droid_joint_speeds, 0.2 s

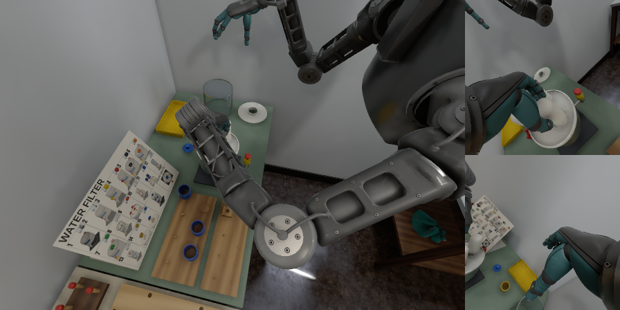R joints 20 17 5 131 33 -99 -3, 509 -244 1254, 24 9 -97, 91 33 25, 96, tips 15 -12 123, 21 106 124, 4 106 125, -13 107 122. L joints 57 34 -69 90 94 -71 -59, 488 58 1056, -1 1 -100, 25 97 0, 50, tips 14 -14 124, 24 -79 125, 6 -79 125, -10 -41 60. Torso joints 532. Base. Camera 374 519 1638, 8 -56 -82, -98 -19 3

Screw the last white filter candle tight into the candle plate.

[0.01, 0.00, 0.00, 0.00, 0.00, -0.01, 0.00, 0.00, 0.000, 0.000, 0.000, 0.000, 0.000, 0.000, 0.000, 0.000, 0.000, 0.000, 0.000, 0.000, -0.22, 0.40, 0.01, 0.78, -1.14, 0.80, 2.28, 0.47, 0.000, 0.000, 0.000, 0.000, 0.000, 0.000, 0.000, 0.000, 0.000, 0.000, 0.001, 0.007, -0.003, 0.000, 0.000, 0.00]
